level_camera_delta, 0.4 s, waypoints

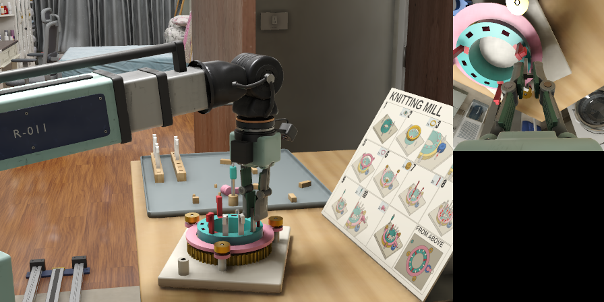R 44 373 1074, 0 100 0, 78 0 -63, 12. Base. Camera 479, 0 24 97, 100 1 0

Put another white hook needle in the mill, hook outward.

R500506500499500500515 B500500500
